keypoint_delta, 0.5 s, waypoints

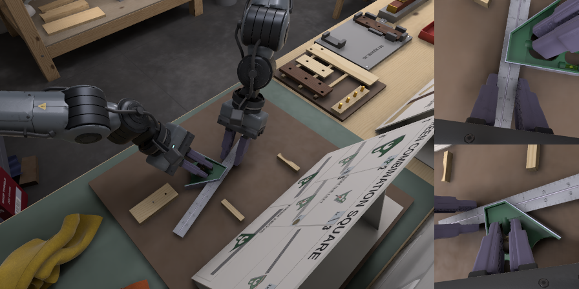R -39 587 403, 65 76 1, -47 42 -77, 13. L 27 593 442, -23 90 -37, -85 0 53, 25. Base. Camera 622, -1 78 63, 100 1 0

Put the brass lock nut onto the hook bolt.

R497502500495505492507495513 L503501504521499486479498512
